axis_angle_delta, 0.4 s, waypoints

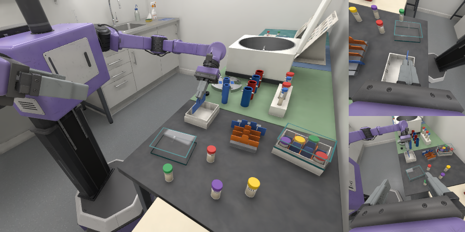R 350 -246 337, 36 74 -57, 91 -40 6, 94. L 558 141 108, -23 -72 -66, -95 30 0, 1. Camera 643 -482 482, -25 76 -61, 96 26 -6

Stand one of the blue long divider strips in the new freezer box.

right position: 0.0 0.0 0.0
left position: 0.1 -0.1 -0.4; rotation: 0.71 0.25 0.66 0.1; gripper: 0.0
